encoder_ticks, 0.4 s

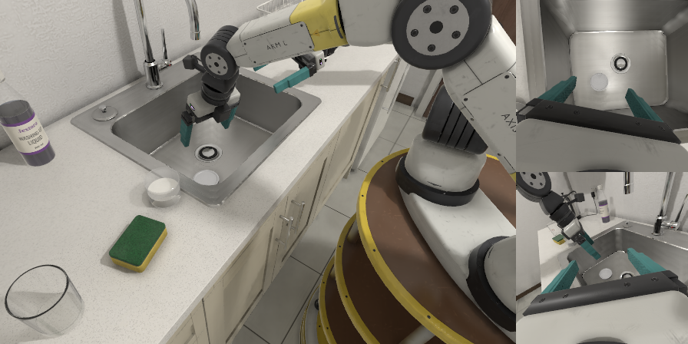R joints -45 -80 -80 129 139 -29 -48, 416 -466 286, 90 26 -34, 28 -96 0, 110. L joints -52 56 -15 71 18 42 151, 591 -370 193, 17 -30 -94, -88 -48 0, 110. Camera 618 282 717, -18 -67 -72, -98 20 6
1534,1136,1135,3517,3626,1720,1505,110,1452,2683,1876,2851,2248,2530,3771,110

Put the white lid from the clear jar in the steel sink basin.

1534,1137,1135,3517,3626,1721,1505,110,1443,2639,1865,2856,2240,2573,3779,110
